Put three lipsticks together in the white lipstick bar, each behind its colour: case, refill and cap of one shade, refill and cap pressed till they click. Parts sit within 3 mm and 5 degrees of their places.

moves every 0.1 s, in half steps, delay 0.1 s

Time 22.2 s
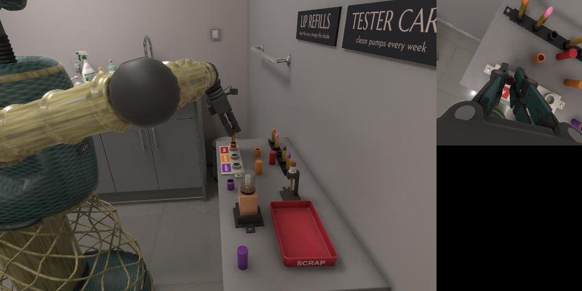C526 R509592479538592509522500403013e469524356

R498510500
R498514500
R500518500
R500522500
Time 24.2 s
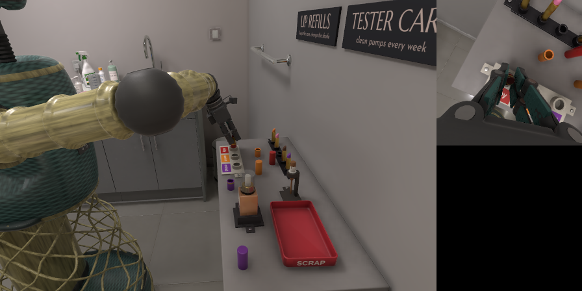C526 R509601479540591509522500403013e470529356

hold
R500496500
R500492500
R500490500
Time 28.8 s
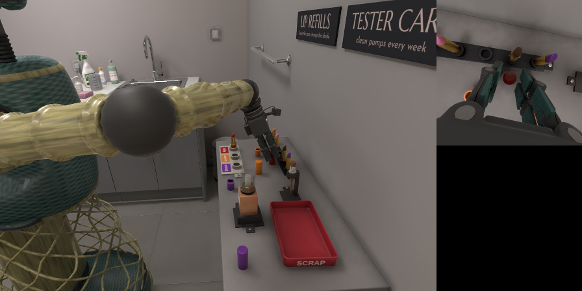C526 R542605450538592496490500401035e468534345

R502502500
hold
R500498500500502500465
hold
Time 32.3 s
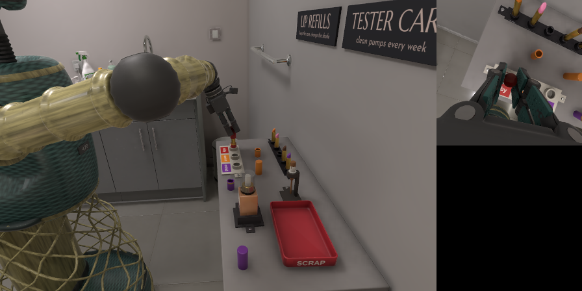C526 R509593479538592505514500401020e469524358

R500526500
R502530502
R502534502
R504540501e506524501
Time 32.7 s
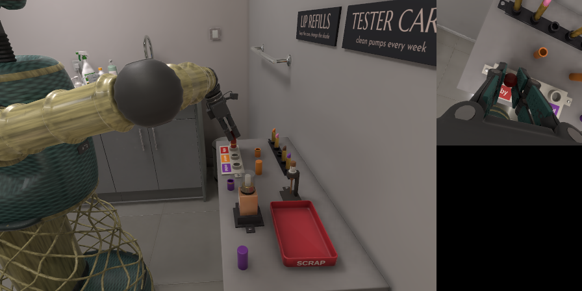C526 R509596479539592506514500401020e470525358

R506546501
hold
hold
R504530501
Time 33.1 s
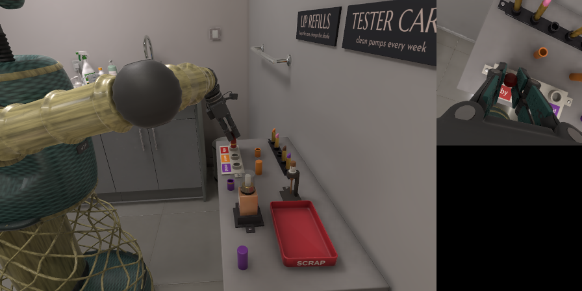C526 R509597479539592506514500401020e470526358

R502512500
R502502500e500502500
R500492500
R500488500
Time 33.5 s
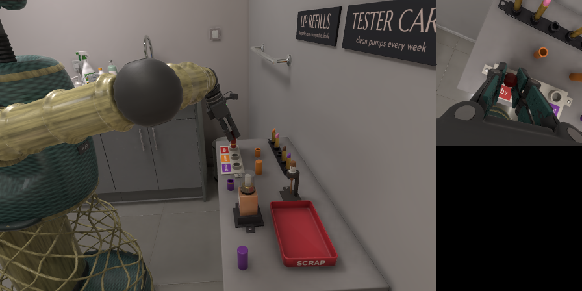C526 R509596479538592505514500401020e469526358

hold
R498496500
hold
hold
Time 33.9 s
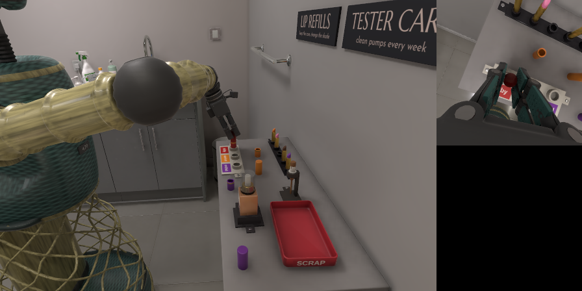C526 R509595479538592505514500401020e469524358

hold
R500506500
R500510500
R500510500
R500504500500500500515
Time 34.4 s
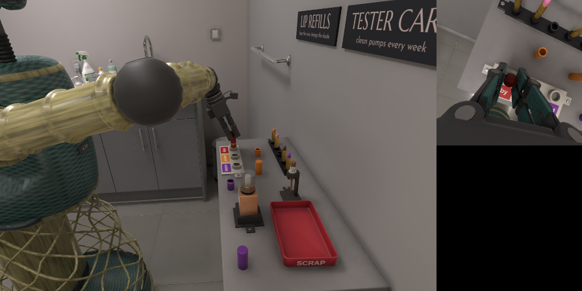C526 R509596479538592505514500401020e469525358

R500502500
hold
hold
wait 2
R500482502e498494500
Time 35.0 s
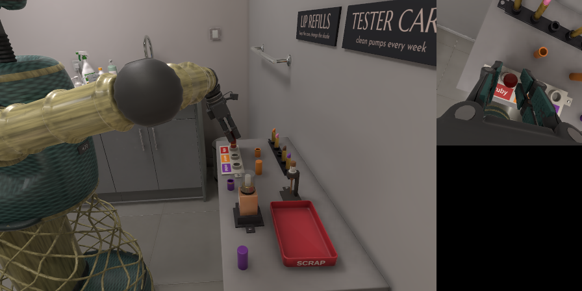C526 R509597479538592505514500401035e469525358

R500464500e495486497
R505444495500498500500e492478490
R512436489e489474486
R528456480500498500500e490482482
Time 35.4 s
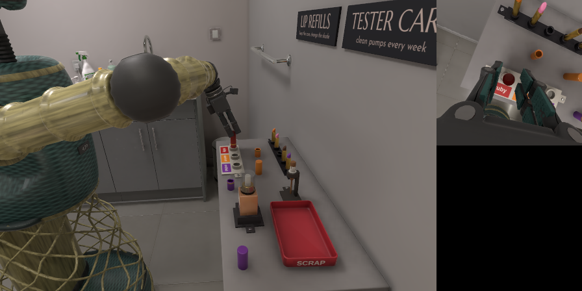C526 R510588478538592506515500401035e468521356

R541492471500496500500e495504477
R553528462500496500500e500526469
R558552457500496500500e503542469
R555558461500496500500
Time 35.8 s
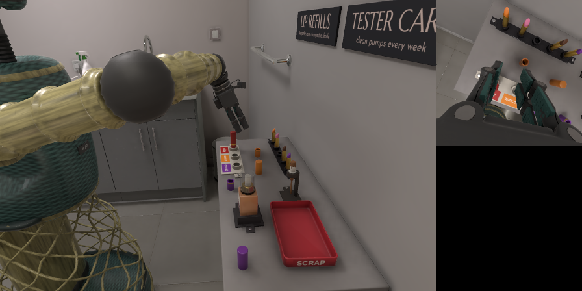C526 R519588471538592507517500401035e467525350

R545554470500496500500
R530538479
R516524488e503520495
R507512496
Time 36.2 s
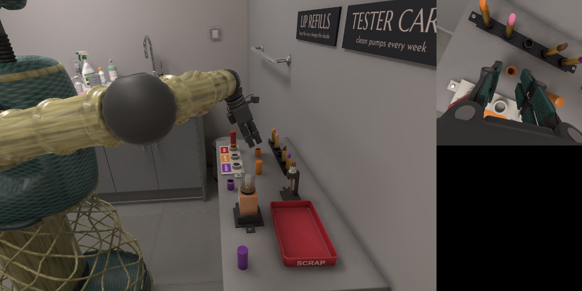C526 R528598465537592507519500402035e468531347

R504506499
R502502502
hold
hold
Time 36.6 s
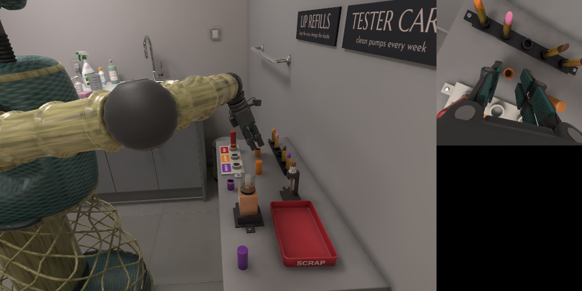C526 R529599465538592507519500402035e468531347

hold
R502510502
R509522502
R513530501
R513530501e505518505
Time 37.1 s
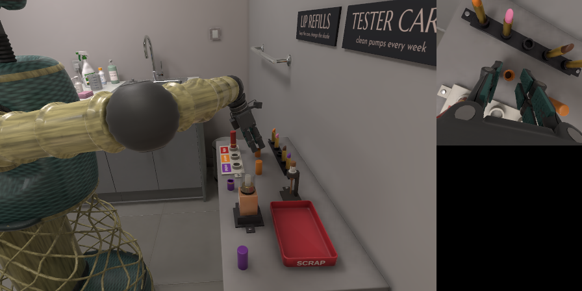C526 R530604465538592507519500402035e469533348

R507520503e505518503
R504510501
R502504500
R500502500
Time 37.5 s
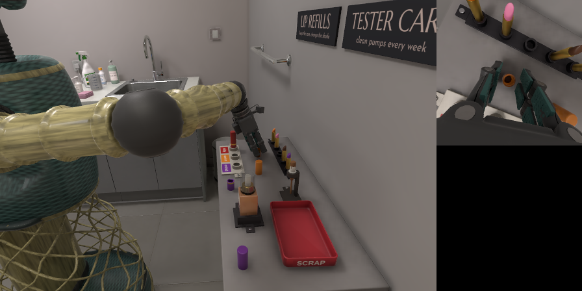C526 R532607465538592507519500402035e469535349

R500500500500500500464
hold
hold
hold
hold
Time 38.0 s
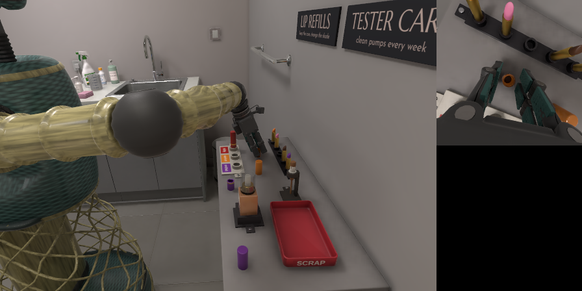C526 R532607465538592507519500402021e469535349

hold
hold
hold
R494488499
R483476498
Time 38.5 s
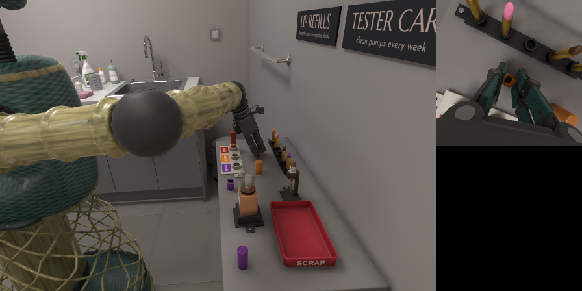C526 R531606465538592507519500402020e469535349

R458468493e489480480
R430470489500498500500e485478470
R419478487e485480467
R421484486e485482470
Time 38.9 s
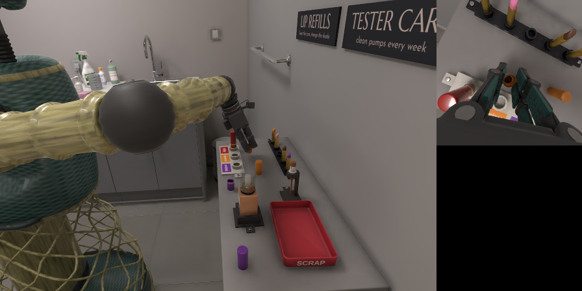C526 R519600463538592508520500402020e466530343

R443494492e490488482
R466502495e496498491
R483506498e499502496
R494506499
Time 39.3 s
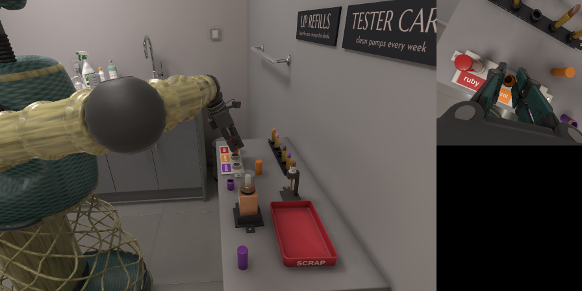C526 R510600461538592508520500402020e465529340

hold
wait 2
R498504502
R500508502
R500512500
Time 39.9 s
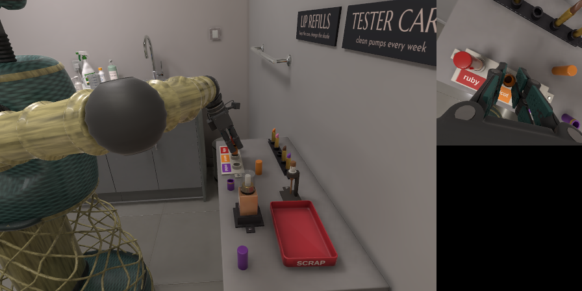C526 R510601461538592508520500402020e465529340

R500512500
R500514500
R500516500
R498514500
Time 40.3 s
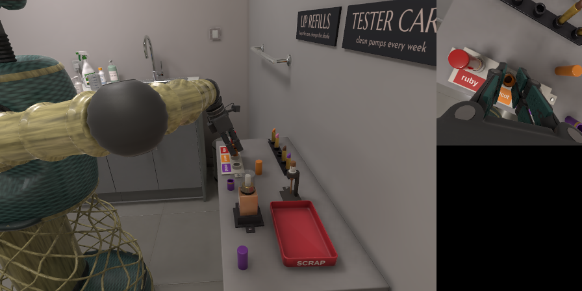C526 R510604461538592508520500402020e465530340

R498508500
hold
hold
R500500500500500500515
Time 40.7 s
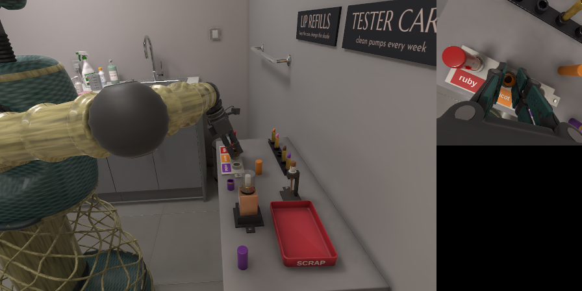C526 R510605461538592508520500402020e466531341

hold
hold
hold
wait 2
R500482502e500500498
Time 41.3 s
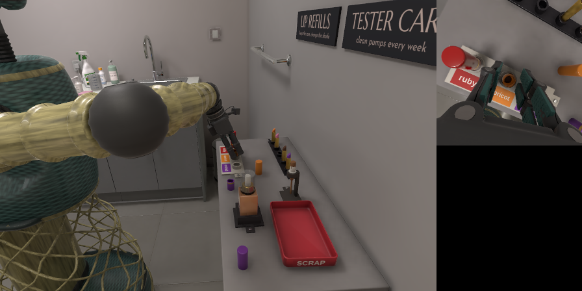C526 R510605461538592508520500402035e466531340

R502460502e496486499
R510434506e493466504
R517418515500498500500e495460513
R533422530e502468528
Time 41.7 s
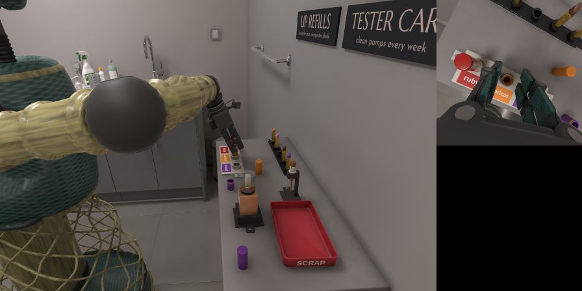C526 R511595462538592508520500402035e465525341

R549442538e509480543
R564466550e517492558
R574486558500498498500e521502569
R579502565e523512577
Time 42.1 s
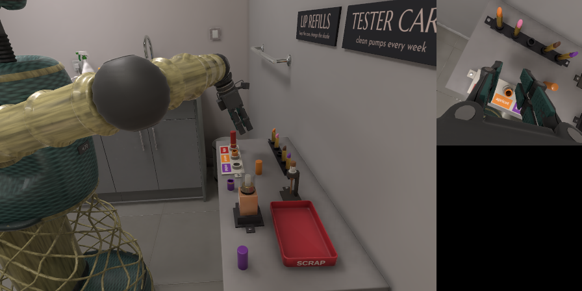C526 R523584471537592508521500402035e468523353

R581514564e524522581
R579518561e521526577
R571520554502498498500e517524570
R551518538e511518549
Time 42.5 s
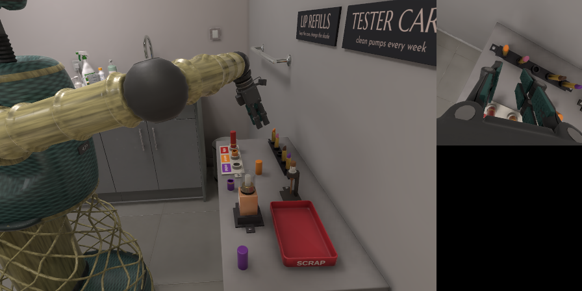C526 R540586485537593508522500402035e472528371

R531514520e506512529
R514508509e503508512
R507506505e501504504
Re500502500
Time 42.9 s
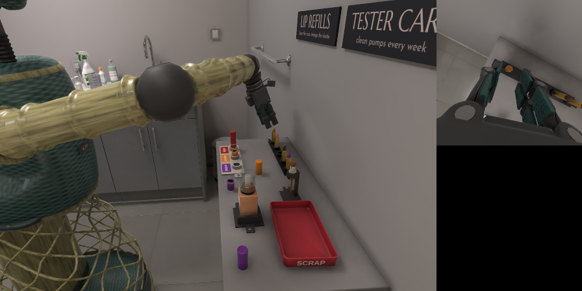C526 R546589489538592509523500403035e473530375

hold
hold
R504512501
R511526502
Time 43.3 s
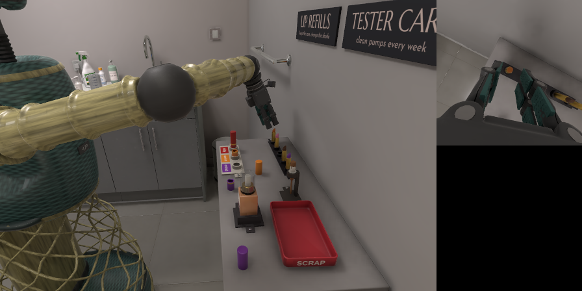C526 R546589489538592509523500403035e473530375

R515538503e506524509
R515542505e506528509
R515538503e506526509
R513532503e504520507
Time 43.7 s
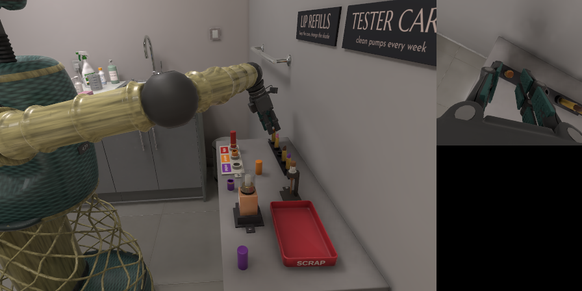C526 R549598490538592509523500403035e475535377

R509522502e504516507
R504510501
R502502500
hold
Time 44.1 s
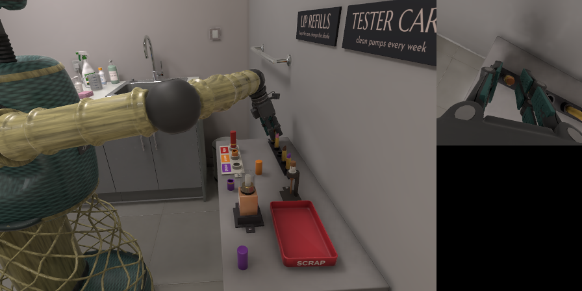C526 R551602490538592509523500403036e475538378

R500500500500500500464
hold
hold
hold
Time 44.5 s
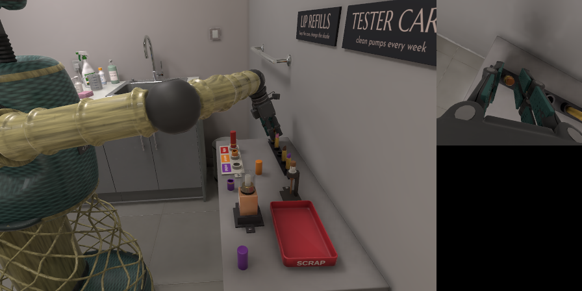C526 R551602490538592509523500403014e475538378

hold
hold
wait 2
R500484500
R496468499
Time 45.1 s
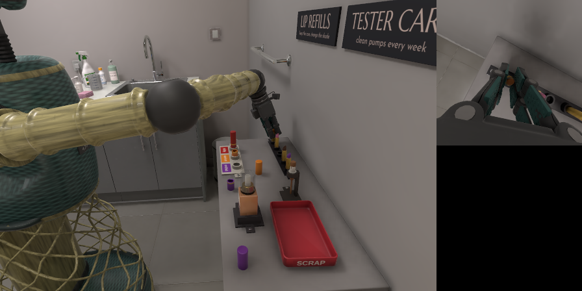C526 R551601490538592509523500403014e475537378

R481464488
R464470475e494480462
R444476459e489478439
R427480448e486478427
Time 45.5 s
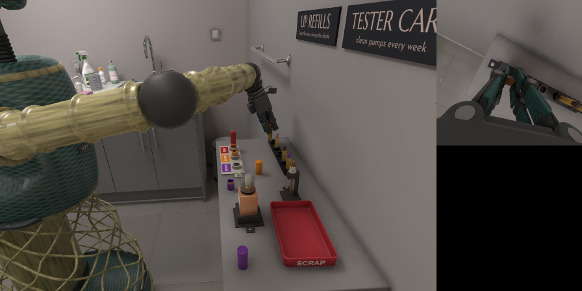C526 R544594485538592509523500403014e473532370

R418484444e481474420
R416488443498502502500e480476425
R414490441e478480425
R416492442e476484427
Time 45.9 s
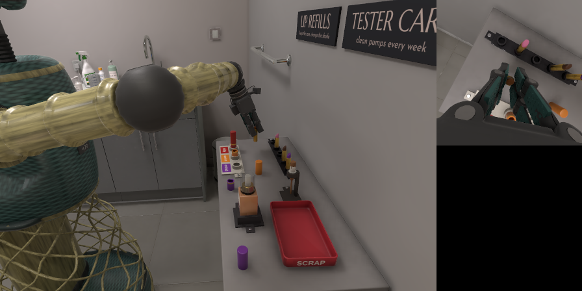C526 R526591473539592509522500402014e469526353

R421496447e476486436
R433498453e478490445
R452502467e486496462
R470506482
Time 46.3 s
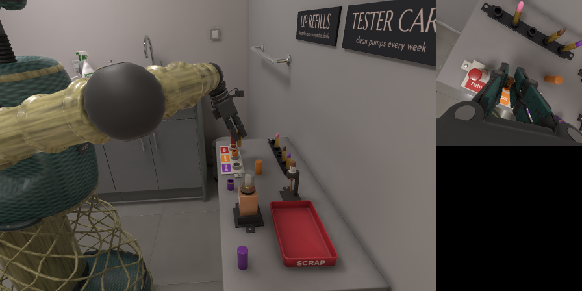C526 R512591463539592509522500402014e464524341

R486506491
R493506497
hold
hold
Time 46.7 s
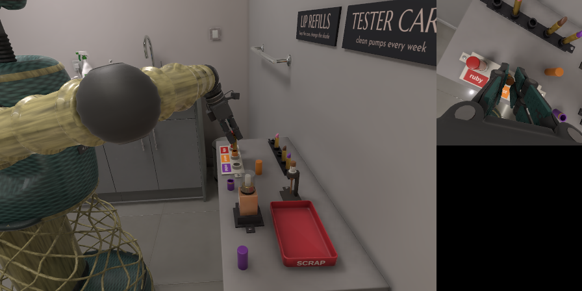C526 R510592461538592508522500402014e464524340

R500500500
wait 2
R500504500
R498508500
R498510500
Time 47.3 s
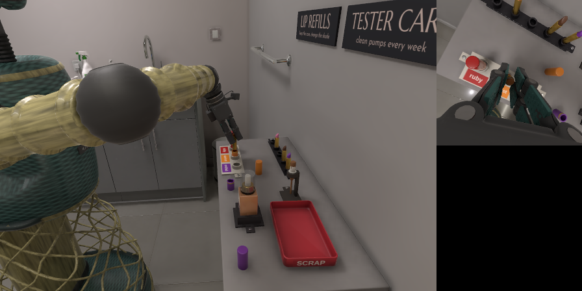C526 R510592461538592508522500402014e464525340

R500512500
R500518500
R500522502e504516499
R500524502e506522499
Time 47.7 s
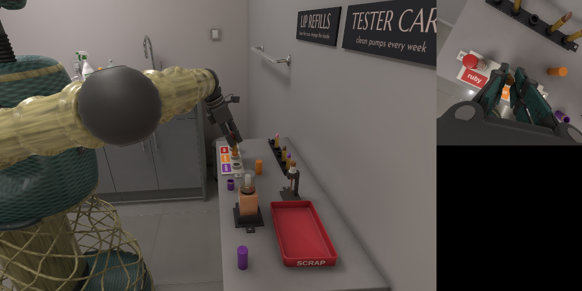C526 R510596461538592508522500402014e464527340

R500528500
R500534500
R502536502
R504538501500500500500
